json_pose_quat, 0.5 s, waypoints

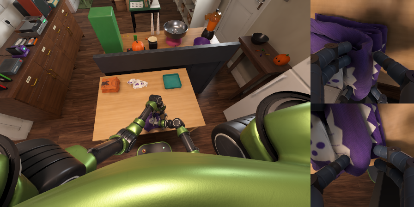R 318 -75 75, 20 26 -94, -27 -91 -31, 36, tips 0 -28 146, 12 25 147, -12 25 147. L 418 -74 75, -12 25 -96, -7 -97 -25, 33, tips 0 26 146, 12 -24 147, -12 -24 147. Base. Camera 93 -10 982, 43 -6 -90, -15 -99 0
{"right": {"position": [0.318, -0.075, 0.075], "rotation": [0.148, -0.974, 0.151, -0.079], "gripper": 0.036, "thumb": [0.000, -0.028, 0.146], "index": [0.012, 0.025, 0.147], "middle": [-0.012, 0.025, 0.147]}, "left": {"position": [0.418, -0.074, 0.075], "rotation": [0.126, -0.990, 0.028, 0.063], "gripper": 0.033, "thumb": [0.000, 0.026, 0.146], "index": [0.012, -0.024, 0.147], "middle": [-0.012, -0.024, 0.147]}, "base": [0.000, 0.000, 0.000]}

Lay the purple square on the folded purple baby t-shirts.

{"right": {"position": [0.318, -0.096, 0.079], "rotation": [0.121, -0.978, 0.149, -0.082], "gripper": 0.045, "thumb": [0.000, -0.032, 0.145], "index": [0.012, 0.031, 0.147], "middle": [-0.012, 0.031, 0.147]}, "left": {"position": [0.417, -0.096, 0.079], "rotation": [0.101, -0.992, 0.030, 0.062], "gripper": 0.045, "thumb": [0.000, 0.032, 0.146], "index": [0.012, -0.031, 0.147], "middle": [-0.012, -0.031, 0.147]}}
